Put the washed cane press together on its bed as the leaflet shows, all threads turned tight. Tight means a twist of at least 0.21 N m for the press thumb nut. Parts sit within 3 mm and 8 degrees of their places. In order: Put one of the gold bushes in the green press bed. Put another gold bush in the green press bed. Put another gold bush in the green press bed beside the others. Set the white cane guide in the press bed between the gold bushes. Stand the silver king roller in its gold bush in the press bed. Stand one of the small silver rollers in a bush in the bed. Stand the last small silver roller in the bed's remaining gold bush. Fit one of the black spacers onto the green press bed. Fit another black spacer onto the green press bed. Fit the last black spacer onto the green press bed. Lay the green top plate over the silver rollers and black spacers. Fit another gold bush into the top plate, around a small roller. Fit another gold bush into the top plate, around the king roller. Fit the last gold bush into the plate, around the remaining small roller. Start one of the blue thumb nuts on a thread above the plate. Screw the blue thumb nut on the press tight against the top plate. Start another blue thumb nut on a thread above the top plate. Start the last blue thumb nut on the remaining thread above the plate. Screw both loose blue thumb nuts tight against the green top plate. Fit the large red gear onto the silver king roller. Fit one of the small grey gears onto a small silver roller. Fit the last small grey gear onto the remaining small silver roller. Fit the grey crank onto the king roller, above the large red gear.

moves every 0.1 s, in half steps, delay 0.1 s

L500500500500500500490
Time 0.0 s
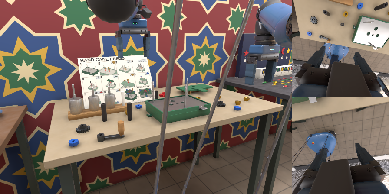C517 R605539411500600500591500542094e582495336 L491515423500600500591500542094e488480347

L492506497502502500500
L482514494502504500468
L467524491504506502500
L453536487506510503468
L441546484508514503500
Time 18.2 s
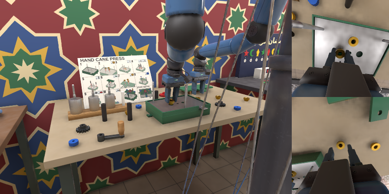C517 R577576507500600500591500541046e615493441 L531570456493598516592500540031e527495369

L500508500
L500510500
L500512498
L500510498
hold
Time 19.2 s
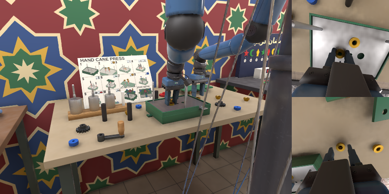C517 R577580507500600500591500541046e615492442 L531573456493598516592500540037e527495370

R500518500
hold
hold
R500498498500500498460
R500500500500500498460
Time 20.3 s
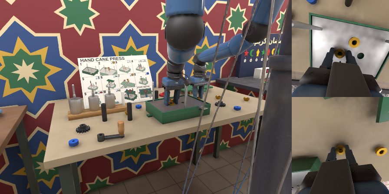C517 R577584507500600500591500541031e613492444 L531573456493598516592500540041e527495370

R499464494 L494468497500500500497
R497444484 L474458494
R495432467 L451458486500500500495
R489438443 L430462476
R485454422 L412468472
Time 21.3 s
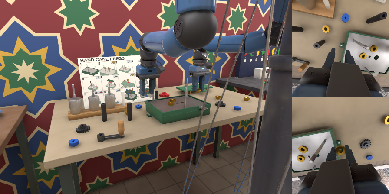C517 R568563480501600501591499541031e625495424 L499558449494598516591499540034e533494366

R417496437 L416478561
R426512451 L427480574
R443528463 L437484579
R466536479 L445490574
R485534491 L457500560
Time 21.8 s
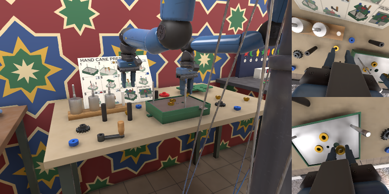C517 R549565464501600500591499541031e619495426 L478552466493598516591500541034e522495388

R496520496 L472512540
L484520521
L493514507
hold
hold
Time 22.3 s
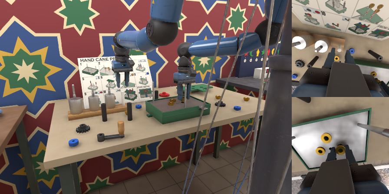C517 R547570463500600500591500541031e617495427 L470555476493598516591500541034e516492398

hold
R500502500
R500506500
R500508500
R500508500
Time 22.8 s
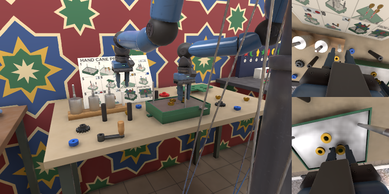C517 R547570463501600500591500541031e617495427 L470555476493598516591500541034e516492398

R500510500
R500510500
R500510500
R500508500
hold
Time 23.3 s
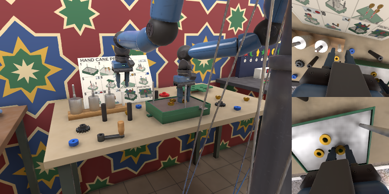C517 R547573463501600500591500541031e616495428 L470555476493598516591500541034e516492398

hold
R500502498500500500511 L500512500
L498526500
L498536500
L498540500
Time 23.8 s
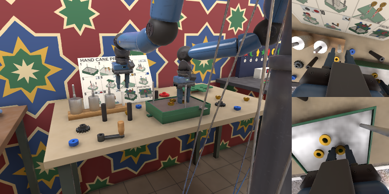C517 R547574463500600500591500541031e616494428 L470558476493598516591500541034e515492399

L500536500
L500526500
L500514500
R500502500
hold
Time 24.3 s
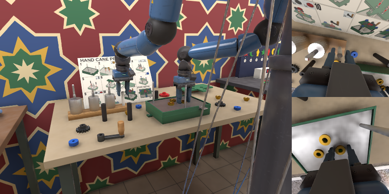C517 R547574463500600500591500541042e616495428 L470566476493598516591500541034e515492400

L500498500498500500466
hold
L500500500500500500500
hold
hold
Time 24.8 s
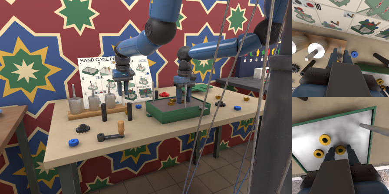C517 R547574463500600500591500541042e616495428 L470566476493599515591500541015e515492400

hold
R500498500
R500486500502498500500
R498472504502494500500
R489462515506484503500
R479458528509476507500 L500498500
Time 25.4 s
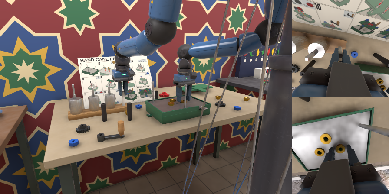C517 R547571463500600501591500543042e617495427 L470566476493599515591500541015e515492400

R468466541511470507500 L500482500
R461474553511468507500 L504466500
R463480561511468509500 L522458502
R470484566511466511500 L544456504
R484484569511466511500 L574462506
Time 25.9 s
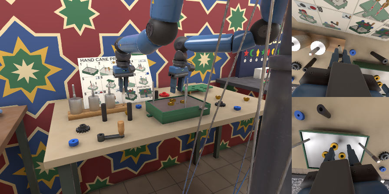C517 R538562475491599510575500566042e613494430 L472560476493599516591500541015e516492398

R494482570511466511500 L596470506
R504484569509466513500 L606478503
R510486567509468513500 L606482499
R513486559509470513500 L605482489
R512488551507474511500 L604484479
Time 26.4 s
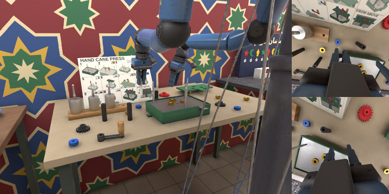C517 R537558494476596513551501586042e612493435 L497552477492598515591501541015e524494391

R509490539505480508500 L603484469
R508492525504486504500 L600484459
R505496510 L597488450
R502500502500498500500 L591496448
L576512453
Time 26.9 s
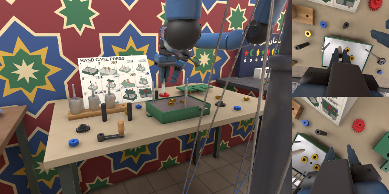C517 R539556503468594512535500594042e612493438 L525548468492598516591501541015e528495379

L559526463
L536534479
L517534491
L506522499
hold
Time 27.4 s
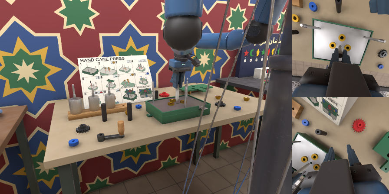C517 R540556503468594512535500594042e612493438 L539554460493599515591500541015e527495372

hold
hold
hold
L500502500
L500504500
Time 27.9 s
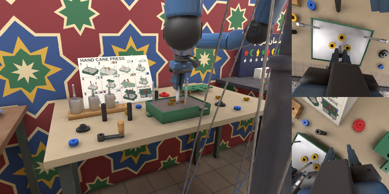C517 R540556503468594512535500594042e612493438 L539555460493599516591500541015e526495372

L500506500
L500508500
L500508500
L500508500
L500508500
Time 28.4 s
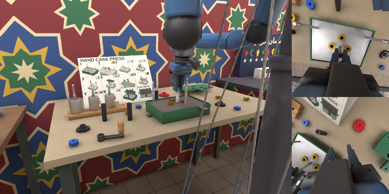C517 R540556503468594512535500594042e612493438 L539557460493599515591500541015e527495372

L500508500
L500508500
L500506500
hold
hold
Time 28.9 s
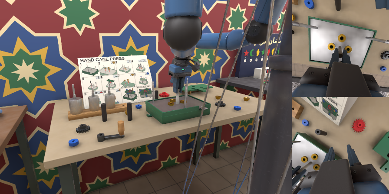C517 R540556503468594512535500594042e612493438 L539559460493599516591500541015e527495373

L500500500500500500511
hold
hold
hold
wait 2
L500490500
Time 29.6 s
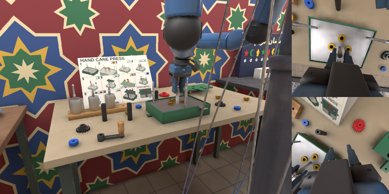C517 R540556503468594512535500594042e612493438 L539559460493599515591500541026e527495373

L500472500
L492458499
L480448498502500500500
L456448496
L426454496502500502500
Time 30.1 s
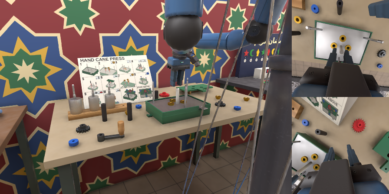C517 R540556503468594512535500594042e612493438 L536549460493598517591500540026e527495371

L406464494504500502503
L398474493504500502500
L392480493504500502500
L390484494504500502500
L390486494504500504500
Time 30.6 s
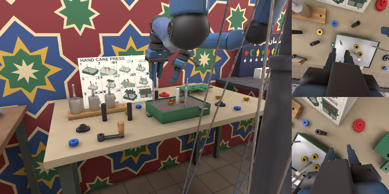C517 R540556503468594512535500594042e612493438 L509541458492598520592499540029e529495368

L392488495504498504500
L390490494504498504500
L388492494504500502500
L388490494504500502500
L390490494504500504500
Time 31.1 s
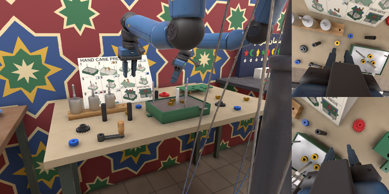C517 R540556503468594512535500594042e612493438 L479538456491597524591499541029e529495376

L390490494504500504500
L390490494504500502500
L390490494504498502500
L390492494504498504500
L390494494504500504500
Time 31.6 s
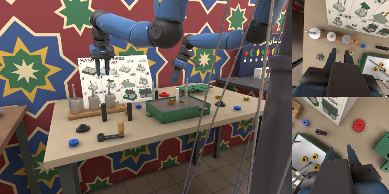C517 R540556503468594512535500594042e612493438 L449535454489596527591499541029e517494387

L390496492504500502500
L396500493504500502500
L406504494504500502500
L428510496
L454518498502498502500
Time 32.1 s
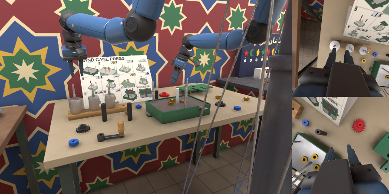C517 R539556503468594512535500594042e612493438 L421536453487594531591499541029e499489395

L478516498
L494506497
L500500500
hold
hold
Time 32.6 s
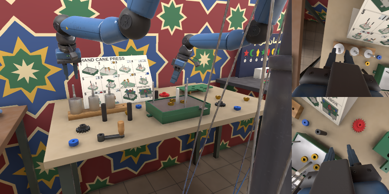C517 R540556503468594512535500594042e612493438 L416539452486594531591500541029e494487396

L500514502
L500532502
L500542502
L500546502
L500542500
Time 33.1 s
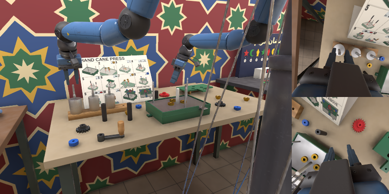C517 R539556503468594512535500594042e612493438 L416546453486594531591500541029e494487396

L500532500
L500518500
hold
hold
L500498500500500502471
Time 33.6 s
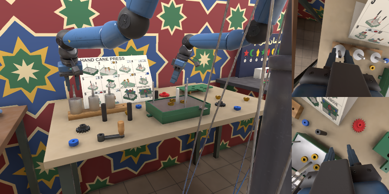C517 R539556503468594512535500594042e612493438 L416552453486594531591500541029e494487397

hold
hold
hold
hold
hold
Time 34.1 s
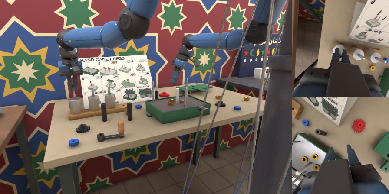C517 R540556503468594512535500594042e612493438 L416552453485594531591501541008e494487397

hold
L502500500500500500500
L502498500
L502486500
L502468500
L500442500
L502420500
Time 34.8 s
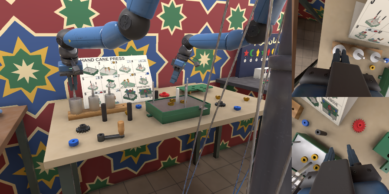C517 R539556504468594512535500594042e612493438 L416551453486594531591500541008e495487396

L510398499
L520390500
L532394503
L544406506
L555416509
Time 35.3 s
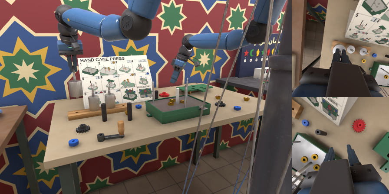C517 R539556503468594512535500594042e612493438 L420528453486594530591500541008e496488396

L565424512
L579436513
L591444512
L603458513
L609468514
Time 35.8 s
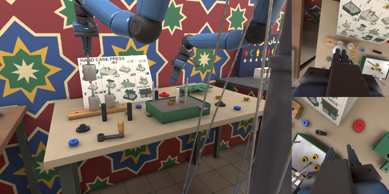C517 R539556504468594512535500594042e612493438 L439511456486594530591500541008e505491395

L611476516502502500500
L611482516
R502498498 L613484516
L613486514
L613484514
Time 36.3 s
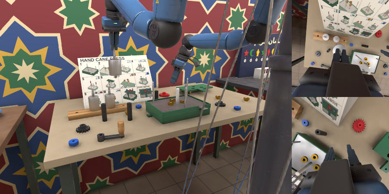C517 R539556504468594512535500594042e612493438 L468508461486594530591500541008e519494389

L613484514
L613486514
L611490514
L611496514
L609502516
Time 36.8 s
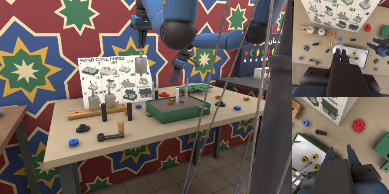C517 R539556504468594512535500594042e612493438 L498506465486594531591500541008e526495383

L603514513
L593526510
L580538509
L568548508
L552558505
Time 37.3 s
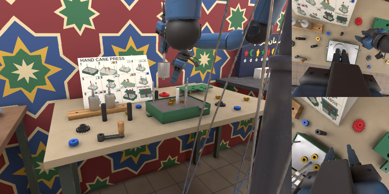C517 R540556504468594512535500594042e612493438 L524514469486594531591500541008e528495380

L538564501
L524560500
L514552499
L506538499
L504522498
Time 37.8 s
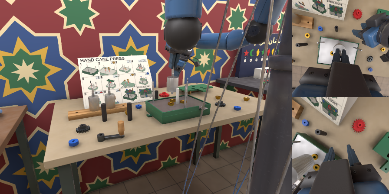C517 R539556504468594512535500594042e612493438 L534533471486594531591500541008e527495375

L502506498
hold
hold
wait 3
L502488498
hold
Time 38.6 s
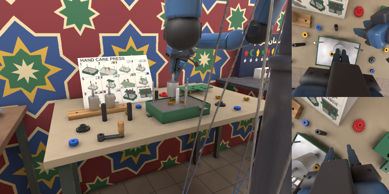C517 R539556504468594512535500594042e612493438 L534537471486594531591500541008e527495375

hold
hold
L502492496
L503492494
L503494492
L503496494
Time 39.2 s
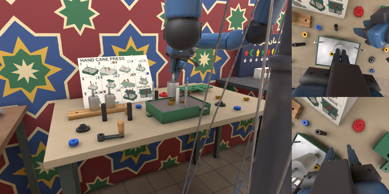C517 R539556504468594512535500594042e612493438 L534537470486594531591500541008e527495375

L502500496
L500500498
L500500498
L502498498
L502498496
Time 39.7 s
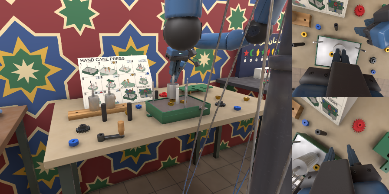C517 R539556504468594512535500594042e612493438 L534540470486594531591500541008e527495374

L502500496
L500500496
L500498498
L502496498
hold
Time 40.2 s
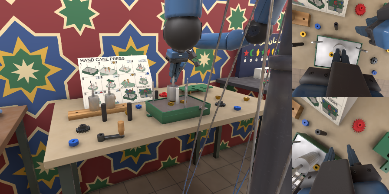C517 R539556504468594512535500594042e612493438 L534542470486594531591500541008e527495374

L502500498500500500522
hold
hold
hold
hold
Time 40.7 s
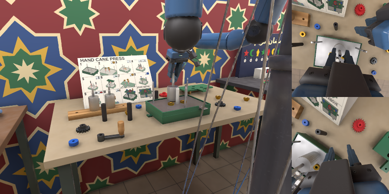C517 R540556503468594512535500594042e612493438 L534542470486594531591500541030e527495374

hold
hold
hold
hold
hold
L500480500
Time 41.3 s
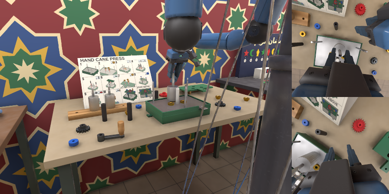C517 R540556503468594512535500594042e612493438 L534542470486594531591500541030e527495374

L498462500
L496452500
L488452499
L466462501
L440478501
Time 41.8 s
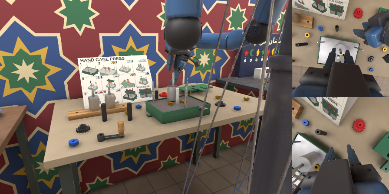C517 R540556503468594512535500594042e612493438 L532532470486594531591500541030e527495375

L416492499
L398500499
L390506500
L390510498
L390512498
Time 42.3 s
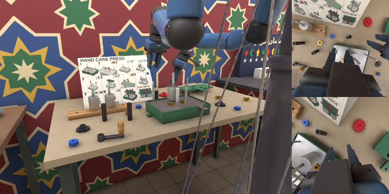C517 R540556503468594512535500594042e612493438 L507531470487594531591499540030e528495375

L390514498
L390516500
L392518501
L392522499
L394524499
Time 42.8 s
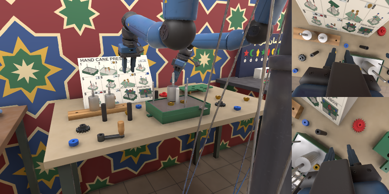C517 R540556503468594512535500594042e612493438 L476536469487594531591500540030e525495383

L402526499
L418528501
L444530499
L468526499
L486514501
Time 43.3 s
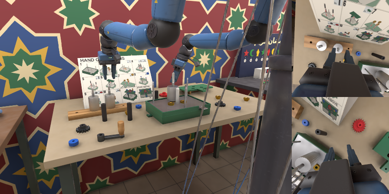C517 R539556503468594512535500594042e612493438 L455543469487594531591500541030e516494391

hold
hold
hold
hold
L500502500
hold
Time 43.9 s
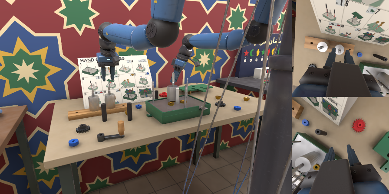C517 R540556503468594512535500594042e612493438 L454544469486594531591500541030e515493392

hold
hold
L500512500
L500526502502498500500
L502538502
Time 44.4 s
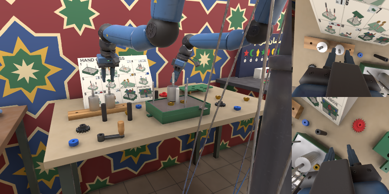C517 R540556503468594512535500594042e612493438 L454547470486594531591500541030e515493392

L502542500
L500536498
L500526500
L500514500
hold
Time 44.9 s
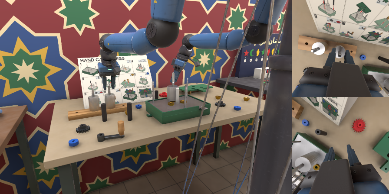C517 R540556503468594512535500594042e612493438 L454556470486594532591500541030e515493392

hold
L500498500500500500470
hold
L500500500
hold
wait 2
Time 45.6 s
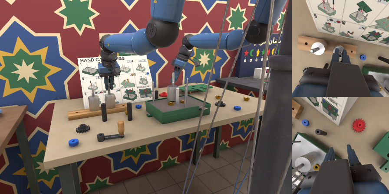C517 R540556503468594512535500594042e612493438 L454556470486594532591500541008e515493392

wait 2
L500496500
L500486500
L500470500
L502448500500502502500
L506432499502506502500
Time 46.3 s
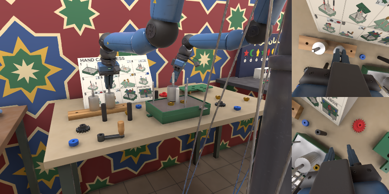C517 R539556504468594512535500594042e612493438 L454553470486594531591500541008e515493392

L519414494502508500500
L529408490502510500500
L543416490502512502500
L560424485502514502500
L576430481502514500500
